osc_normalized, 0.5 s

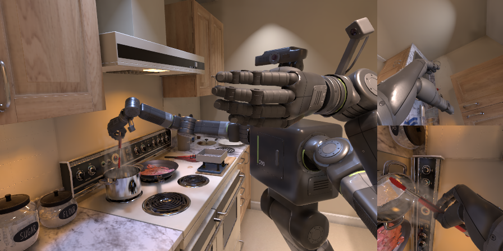R 580 -541 328, -16 -69 -70, 99 -10 -12, 6, tips 16 33 123, 21 54 125, 4 53 123, -13 50 120, -27 50 108. L 395 371 578, 83 -53 17, -55 -83 11, 96, tips 15 12 123, 21 -106 124, 4 -106 125, -13 -107 122, -28 -104 102. Base. Camera 550 687 567, -26 -95 -16, -96 27 -4

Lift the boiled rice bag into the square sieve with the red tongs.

[0.000, 0.000, 0.000, 0.000, 0.000, 0.000, 1.00, 0.000, 0.000, 0.000, 0.000, 0.000, 0.000, 0.000, 0.000, 0.000, 0.000, 0.000, 0.000, 0.000, 0.000, 0.000, 0.000, 0.000, 0.000, 0.000, 0.000, 0.000, -1.00, 0.000, 0.000, 0.000, 0.000, 0.000, 0.000, 0.000, 0.000, 0.000, 0.000, 0.000, 0.000, 0.000, 0.000, 0.000, 0.000, 0.000, 0.000]
